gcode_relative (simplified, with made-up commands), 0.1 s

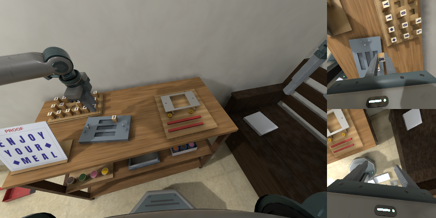R 388 -473 325, 0 0 -100, -30 -96 0, 102. L 563 319 118, 10 1 -99, 99 4 10, 23. Base. Camera 132 -6 581, 65 -4 -76, -6 -100 0

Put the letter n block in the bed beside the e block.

T2 G91 G1 X-3.2 Y-7.1 Z-8.2 A0.0 B0.0 C0.0 S14.9
